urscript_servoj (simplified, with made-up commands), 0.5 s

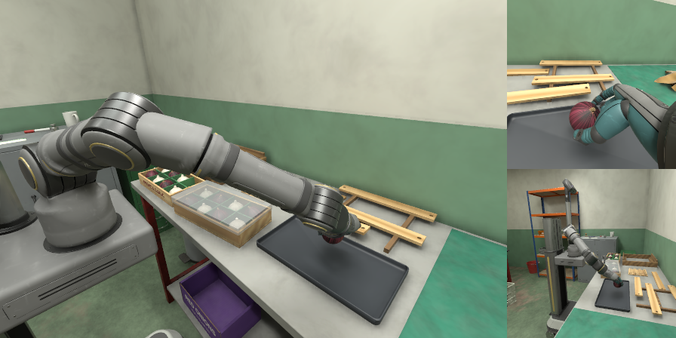R joints 77 65 37 69 19 35 -30, 495 -370 837, 28 52 -81, 82 -56 -8, 33, tips 13 9 104, 13 72 105, 5 37 54. Torso joints 522. Base. Camera 43 -596 1204, 62 69 -38, 73 -68 -4
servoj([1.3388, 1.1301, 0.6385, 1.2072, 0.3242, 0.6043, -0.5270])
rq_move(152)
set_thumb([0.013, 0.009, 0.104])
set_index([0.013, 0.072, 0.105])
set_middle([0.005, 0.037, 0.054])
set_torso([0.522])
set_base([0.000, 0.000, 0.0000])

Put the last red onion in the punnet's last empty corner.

servoj([1.3182, 1.2002, 0.6719, 1.0598, 0.2242, 0.9721, -0.7330])
rq_move(199)
set_thumb([0.014, 0.023, 0.103])
set_index([0.014, 0.058, 0.104])
set_middle([0.005, 0.038, 0.053])
